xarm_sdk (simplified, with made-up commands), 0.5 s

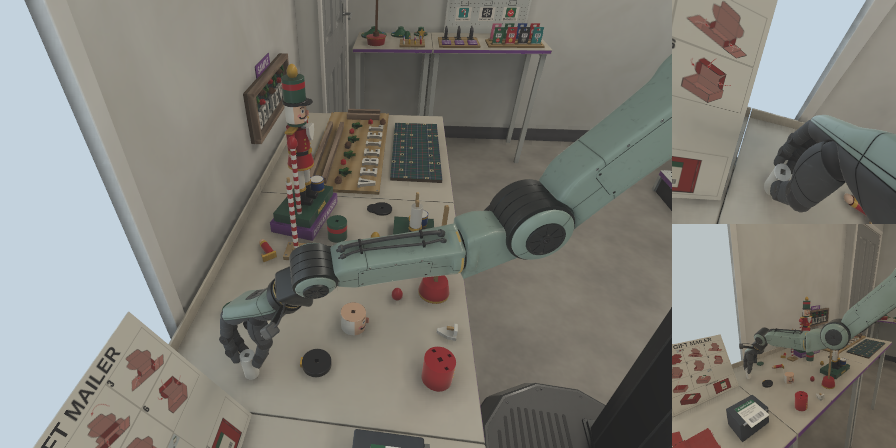R 797 218 65, 6 19 -98, 95 -31 0, 20, tips 19 36 149, 31 75 150, 8 75 149, -14 49 74. Base. Camera 514 651 739, 18 -77 -61, -98 -20 -3
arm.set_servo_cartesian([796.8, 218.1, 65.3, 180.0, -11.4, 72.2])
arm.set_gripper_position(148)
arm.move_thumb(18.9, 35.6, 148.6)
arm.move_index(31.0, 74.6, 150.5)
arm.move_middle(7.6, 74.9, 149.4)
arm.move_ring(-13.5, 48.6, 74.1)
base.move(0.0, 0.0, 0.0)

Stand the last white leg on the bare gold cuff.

arm.set_servo_cartesian([780.7, 186.3, 88.6, 179.9, -11.4, 72.8])
arm.set_gripper_position(36)
arm.move_thumb(20.9, 50.3, 144.7)
arm.move_index(29.2, 65.6, 147.6)
arm.move_middle(7.4, 70.3, 147.7)
arm.move_ring(-13.6, 50.6, 68.1)
base.move(0.1, 0.0, 0.0)
